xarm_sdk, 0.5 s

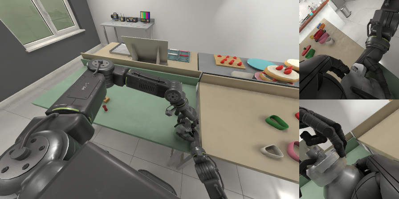R 420 -16 882, 34 92 -20, 94 -34 1, 66, tips 14 0 104, 19 78 105, 4 79 105, -10 80 103, -22 77 91. L 421 -16 944, 0 1 -100, -8 100 1, 51, tips 15 -9 105, 19 -73 105, 4 -72 105, -8 -34 49, -18 -33 45. Base. Head 27 48. Camera 121 35 1400, 60 30 -75, 45 -89 0
right.set_servo_cartesian([420.2, -16.3, 881.6, 178.1, -78.4, 71.9])
right.set_gripper_position(696)
right.move_thumb(13.7, 0.0, 104.4)
right.move_index(18.6, 78.3, 105.4)
right.move_middle(4.3, 79.0, 105.4)
right.move_ring(-9.6, 79.7, 102.5)
right.move_little(-22.3, 77.0, 91.0)
left.set_servo_cartesian([421.0, -15.9, 944.1, 179.2, 0.1, -175.3])
left.set_gripper_position(537)
left.move_thumb(15.2, -8.5, 104.6)
left.move_index(19.2, -72.5, 105.0)
left.move_middle(3.8, -71.5, 104.8)
left.move_ring(-7.9, -34.0, 48.9)
left.move_little(-17.6, -33.1, 45.1)
base.move(0.0, 0.0, 0.0)
head.move(26.6, 48.2)

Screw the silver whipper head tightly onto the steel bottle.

right.set_servo_cartesian([421.0, -16.9, 877.8, 180.0, -78.2, 70.0])
right.set_gripper_position(541)
right.move_thumb(12.1, 51.9, 91.0)
right.move_index(16.7, 51.1, 103.5)
right.move_middle(3.4, 65.0, 104.2)
right.move_ring(-9.9, 72.6, 102.4)
right.move_little(-22.6, 74.8, 91.9)
left.set_servo_cartesian([421.0, -17.2, 942.4, 180.1, -0.3, -213.4])
left.set_gripper_position(391)
left.move_thumb(10.3, -30.4, 100.8)
left.move_index(19.4, -58.8, 104.1)
left.move_middle(5.4, -59.1, 102.8)
left.move_ring(-8.8, -35.0, 47.6)
left.move_little(-17.7, -34.2, 43.8)
base.move(-0.1, 0.0, 0.0)
